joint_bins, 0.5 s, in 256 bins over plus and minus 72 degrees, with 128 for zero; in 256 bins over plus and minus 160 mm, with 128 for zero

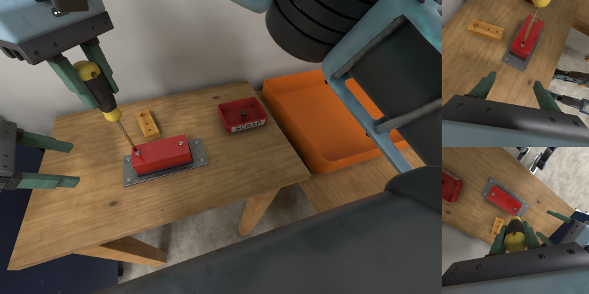R joints 138 -6 -80 66 106 -105 -152, 477 90 224, -3 0 -100, -74 67 3, 31. L joints 137 69 -102 123 111 -58 -24, 450 205 108, 15 -55 -82, -96 -27 0, 80. Torso joints 367. Base. Camera 198 -22 399, 56 -17 -81, -30 -96 0

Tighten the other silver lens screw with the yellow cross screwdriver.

128 129 127 130 128 130 140 0 128 128 128 128 128 128 128 185 128 128 128 128
